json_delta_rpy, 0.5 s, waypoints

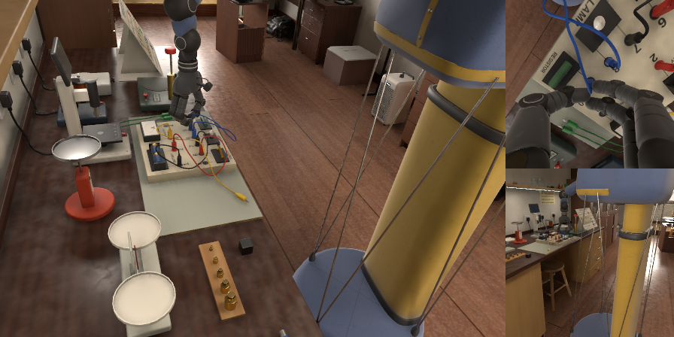R 638 -341 829, 0 2 -100, 71 71 1, 0, tips 0 -10 157, 15 13 159, -15 4 158. Base. Camera 733 730 1431, -24 -77 -59, -97 23 9

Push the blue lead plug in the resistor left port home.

{"arm": {"position": {"x": -1.7, "y": 0.2, "z": -5.8}, "rotation": {"roll": -0.2, "pitch": 0.0, "yaw": 0.0}, "thumb": {"thumb_x": 0.0, "thumb_y": 8.0, "thumb_z": -4.0}, "index": {"index_x": 0.0, "index_y": -8.5, "index_z": -2.4}, "middle": {"middle_x": 0.0, "middle_y": -2.4, "middle_z": -1.5}}, "base": {"forward": 0.1, "left": 0.0, "turn_left": 0.0}}
